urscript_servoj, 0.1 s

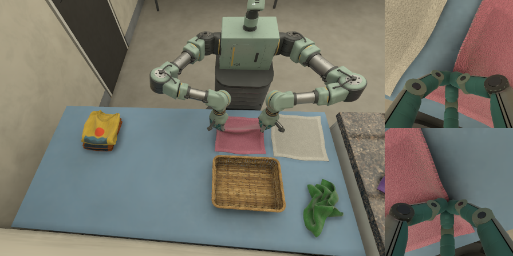R joints 101 34 -105 121 -115 93 25, 412 -129 862, 0 0 -100, -84 -54 0, 0, tips 0 -10 145, 2 2 147, -9 2 144. L joints 100 33 -103 122 -116 94 32, 404 116 863, 0 0 -100, 89 -46 0, 0, tips 0 8 142, 3 0 146, -13 -3 145. Torso joints 282. Base. Camera 974 -146 1835, -49 -11 -87, -10 99 -7
servoj([1.7609, 0.5912, -1.8399, 2.1120, -2.0082, 1.6190, 0.4431]) # right
rq_move(255) # right
set_thumb([0.000, -0.010, 0.145]) # right
set_index([0.002, 0.002, 0.147]) # right
set_middle([-0.009, 0.002, 0.144]) # right
servoj([1.7385, 0.5677, -1.8042, 2.1282, -2.0220, 1.6418, 0.5659]) # left
rq_move(255) # left
set_thumb([0.000, 0.008, 0.142]) # left
set_index([0.003, 0.000, 0.146]) # left
set_middle([-0.013, -0.003, 0.145]) # left
set_torso([0.282])
set_base([0.000, 0.000, 0.0000])

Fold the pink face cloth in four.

servoj([1.7782, 0.5937, -1.8305, 2.1183, -1.9923, 1.6310, 0.4387]) # right
rq_move(183) # right
set_thumb([0.000, 0.017, 0.125]) # right
set_index([-0.033, -0.019, 0.107]) # right
set_middle([0.025, -0.014, 0.113]) # right
servoj([1.7534, 0.5700, -1.7949, 2.1344, -2.0079, 1.6525, 0.5634]) # left
rq_move(191) # left
set_thumb([0.000, -0.014, 0.128]) # left
set_index([-0.032, 0.018, 0.108]) # left
set_middle([0.024, 0.014, 0.113]) # left
